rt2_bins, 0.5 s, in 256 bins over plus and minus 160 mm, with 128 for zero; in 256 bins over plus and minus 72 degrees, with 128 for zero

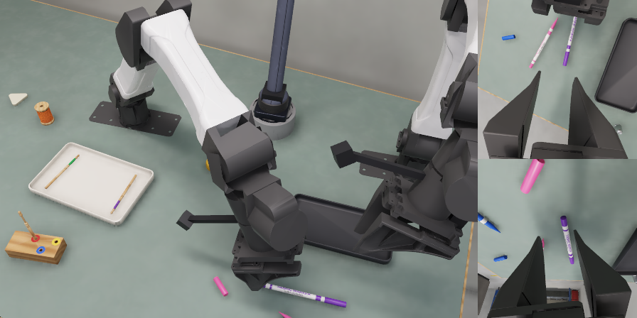R 388 57 43, 10 35 -93, -99 -1 -11, 39. L 362 196 175, 28 -28 -92, -96 -1 -29, 39. Camera 746 124 734, -64 -17 -75, -26 97 0

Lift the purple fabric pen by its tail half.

0 121 143 117 129 128 128 156 129 127 128 128 128 128 121
